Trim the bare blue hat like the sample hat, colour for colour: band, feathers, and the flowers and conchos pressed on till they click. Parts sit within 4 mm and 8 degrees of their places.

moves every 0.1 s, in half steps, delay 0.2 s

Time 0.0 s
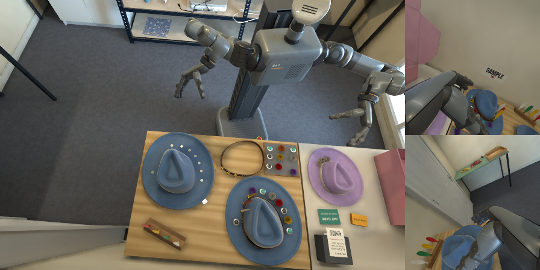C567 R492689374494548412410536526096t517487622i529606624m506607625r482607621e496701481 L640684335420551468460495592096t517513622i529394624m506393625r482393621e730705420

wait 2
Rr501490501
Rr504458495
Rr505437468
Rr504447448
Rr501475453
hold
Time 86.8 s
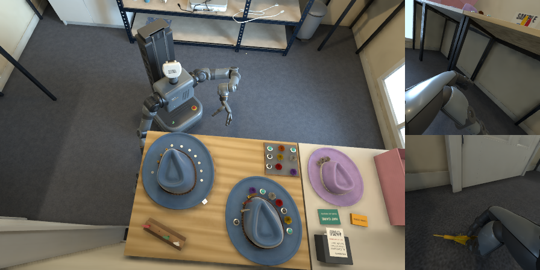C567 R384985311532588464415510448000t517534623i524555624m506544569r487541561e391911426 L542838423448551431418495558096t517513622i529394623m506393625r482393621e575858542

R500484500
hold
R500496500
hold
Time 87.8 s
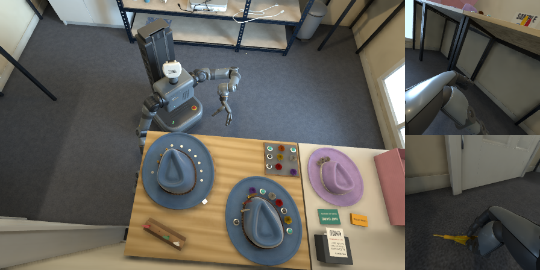C567 R384981311532588464415510448000t517534623i524555624m506544569r487541561e389911428 L542838423448551431418495558096t517513622i529394623m506393625r482393621e575858542

R500472500e500472500 L500474500e500472500
R500466500e500466500 L500466500e500466502
R500460500e500460498 L500460500e500460500
R500456500e500458500 L500454500e500456500
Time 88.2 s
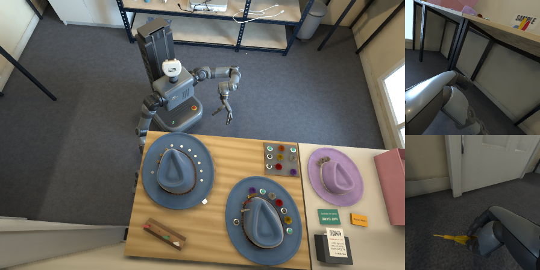C567 R384976311532588464415510448000t517534623i524555624m506544569r487541561e389906428 L542833423448551431418495558096t517513622i529394623m506393625r482393621e575854542

R500450500e498458502 L500450500e502454498
R500448500e497458503 L500448500e501454496
R500454500e498458500 L500454502e500458498
R500458500e498458500 L500458500e500458500
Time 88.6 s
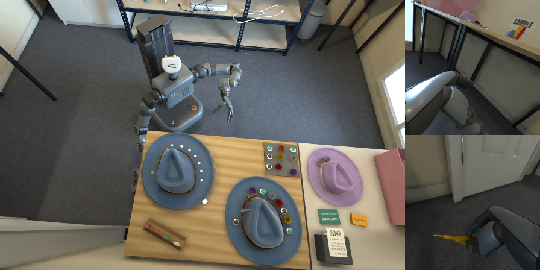C567 R384966311532588464415510448000t517534623i524555624m506544569r487541561e389897428 L542823423448551431418495558096t517513622i529394623m506393625r482393621e575844542

R500458500e500460500 L500460500e500458500
R500458500e500460500 L500458500e500460500
R500462500e500460500 L500462500e500462502
R500462500e500460500 L500460500e500460500
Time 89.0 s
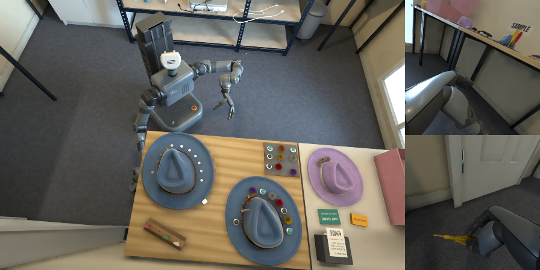C567 R384955311532588464415510448000t517534623i524555624m506544569r487541561e389886428 L542812423448551431418495558096t517513622i529394623m506393625r482393621e575832541

R500462500e500460500 L500462500e500460500
R500462500e502460500 L500462500e500462502
R500458500e500460500 L500460500e500460500
R500458500e500460500 L500458500e500460500
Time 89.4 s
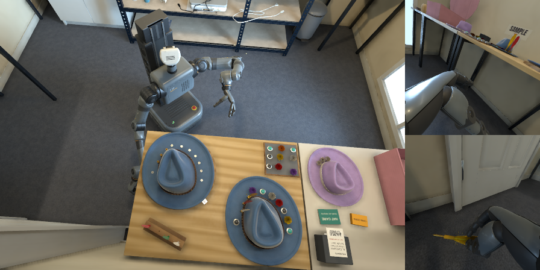C567 R384946311532588464415510448000t517534623i524555624m506544569r487541561e389877428 L542803423448551431418495558096t517513622i529394623m506393625r482393621e575824541

R500462500e500460500 L500460502e500460502
R500462500e500460500 L500462500e500462502
R500460500e500460500 L498462500e500462500
R500458500e500460500 L498458500e500460500
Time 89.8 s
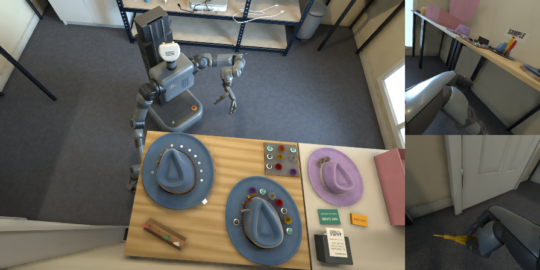C567 R384938311532588464415510448000t517534623i524555624m506544569r487541561e389868428 L543794423448551431418495558096t517513622i529394623m506393625r482393621e575815542

R500458500e500460500 L500458500e500458500
R500460500e500460500 L502460500e500460500
R500462500e500460500 L500462500e500462500
R500462500e500460500 L500462500e500462500
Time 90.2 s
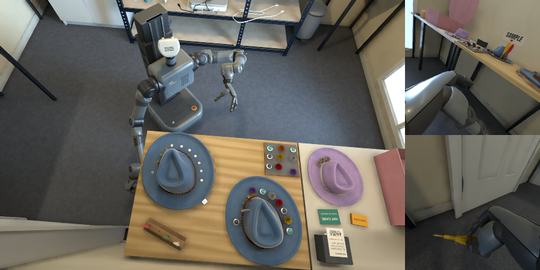C567 R384929311532588464415510448000t517534623i524555624m506544569r487541561e389861428 L542786423448551431418495558096t517513622i529394623m506393625r482393621e575808541

R500462500e500460500 L500462500e500460502
R500458500e500460500 L500458500e500460500
R500458500e500460500 L500460502e500460500
R500460502e500460500 L500458502e500460500
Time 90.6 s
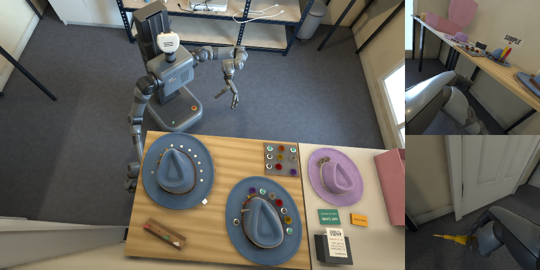C567 R384920311532588464415510448000t517534623i524555624m506544569r487541561e388850428 L542777423448551431418495558096t517513622i529394623m506393625r482393621e575797541

R500460500e500460500 L500458500e500458500
R500460500e500460500 L500460500e500460500
R500460500e500460500 L500462500e500462500
R500460500e500460500 L500462500e500460500
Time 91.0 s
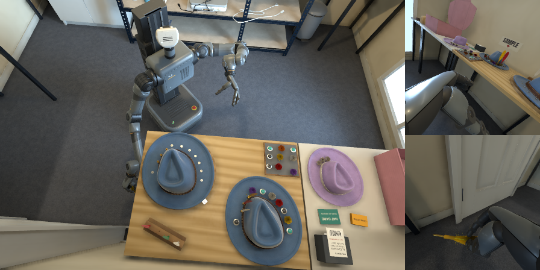C567 R384911311532588464415510448000t517534623i524555624m506544569r487541561e388841428 L542768423448551431418495558096t517513622i529394623m506393625r482393621e575788542

R500462500e502460500 L500462500e500460500
R500460500e502460500 L500460500e500460500
R500458500e500458500 L500458500e500458500
R500458500e500458500 L500458500e500458500
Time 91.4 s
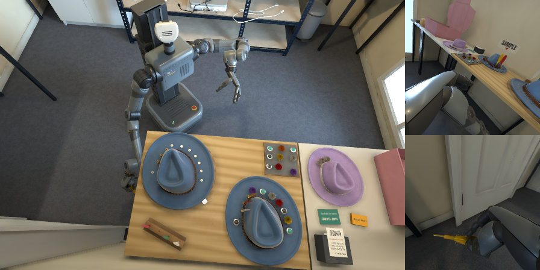C567 R384902311532588464415510448000t517534623i524555624m506544569r487541561e389833428 L542759423448551431418495558096t517513622i529394623m506393625r482393621e575779542

R498460500e500458500 L500458500e500458500
R500458500e500458500 L500458500e500458500
R500458500e500458500 L500458500e500458500
R500462500e502458498 L500462500e498460502
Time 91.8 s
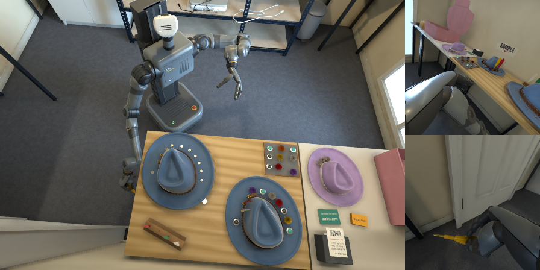C567 R384894311532588464415510448000t517534623i524555624m506544569r487541561e389826428 L542751423448551431418495558096t517513622i529394623m506393625r482393621e575772542

R500470500e505458497 L500470500e499464504
R500476500e503468497 L500476500e499472504
R502482500e502480500 L500482500e500482502
R500490500e500490500 L500490500
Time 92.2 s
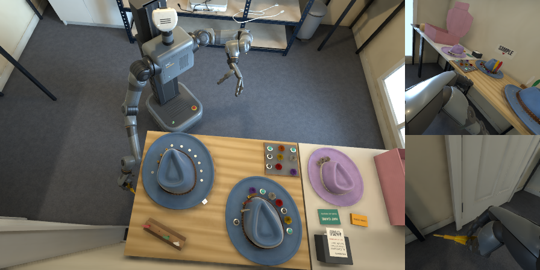C567 R384885311532588464415510448000t517534623i524555624m506544569r487541561e389815427 L542742423448551431418495558096t517513622i529394623m506393625r482393621e575762542

R500494500
hold
hold
hold
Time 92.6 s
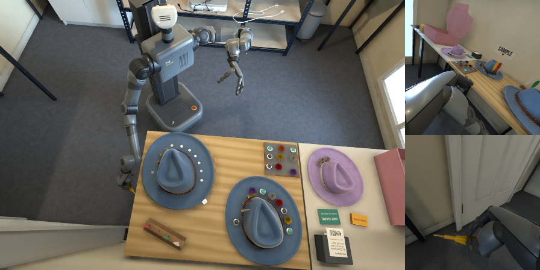C567 R384884311532588464415510448000t517534623i524555624m506544569r487541561e389813427 L542741423448551431418495558096t517513622i529394623m506393625r482393621e575761542

L500496502
R500492500 L500492502
R500484500e500486500 L500486500e500486500
R500478500e502476498 L500478500e500476500
R500474500e502470498 L500472500e500472500
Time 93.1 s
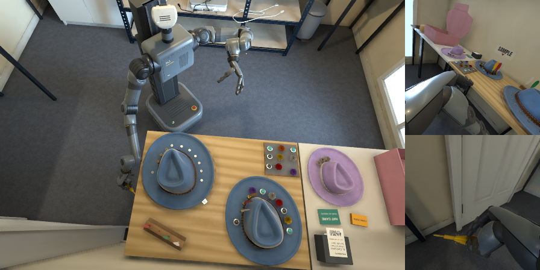C567 R384883311532588464415510448000t517534623i524555624m506544569r487541561e389812428 L542740423448551431418495558096t517513622i529394623m506393625r482393621e575760542

R500468500e500466500 L500468500e500468500
R500460500e500460500 L500462500e500460500
R500456500e500458500 L500456500e500456500
R500450500e497458503 L500450500e502454498
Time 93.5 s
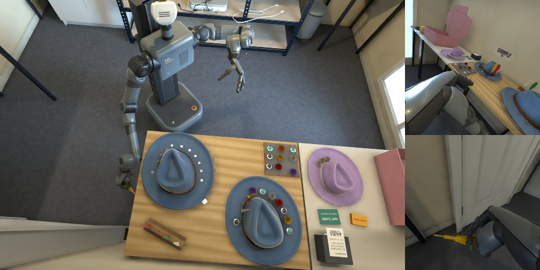C567 R384876311532588464415510448000t517534623i524555624m506544569r487541561e389805428 L542733423448551431418495558096t517513622i529394623m506393625r482393621e575752542

R500448500e495460503 L500448500e501454496
R500454500e498460502 L500454502e502458498
R498460502e500460500 L500460502e500462500
R500458500e500458500 L498460500e500460500
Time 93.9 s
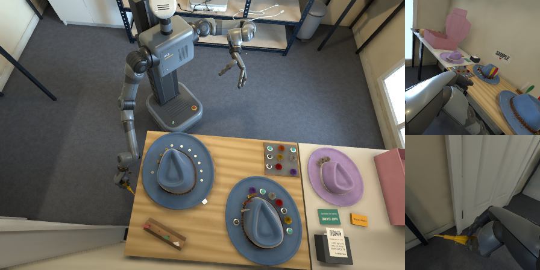C567 R384865311532588464415510448000t517534623i524555624m506544569r487541561e389796428 L542722423448551431418495558096t517513622i529394623m506393625r482393621e575742542

R500458500e500458500 L498458500e500458500
R500458500e500458500 L500458500e500458500
R500458500e500458500 L500456500e500458500
R500460500e500458500 L500460500e500458500
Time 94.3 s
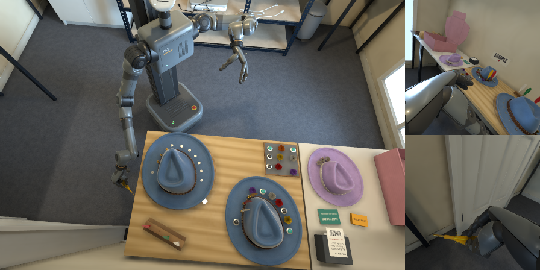C567 R384857311532588464415510448000t517534623i524555624m506544569r487541561e389789428 L542714423448551431418495558096t517513622i529394623m506393625r482393621e575736541

R500460500e500460500 L500460500e500458500
R500460500e500460500 L500460500e500460500
R500460500e500460500 L500460500e500460500
R500462500e500460500 L500462500e500462500
